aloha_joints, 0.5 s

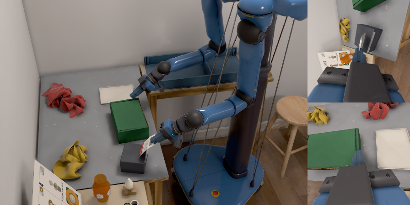R joints -5 -22 108 -6 -34 8, 469 -192 98, 79 2 -61, 2 -100 0, 0. L joints 19 -12 115 36 -68 -138, 494 231 173, 69 -34 -64, -58 29 -76, 0. Torso joints 738. Base. Camera 899 1428 1446, -25 -73 -64, -95 32 0
[0.332, -0.212, 2.015, 0.627, -1.188, -2.414, 0.00, -0.093, -0.381, 1.887, -0.104, -0.595, 0.137, 0.00, 0.738, 0.000, 0.000, 0.000]

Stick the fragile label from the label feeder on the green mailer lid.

[0.338, -0.212, 2.052, 0.623, -1.223, -2.396, 0.00, -0.094, -0.378, 1.878, -0.107, -0.599, 0.139, 0.00, 0.737, 0.000, 0.000, 0.000]
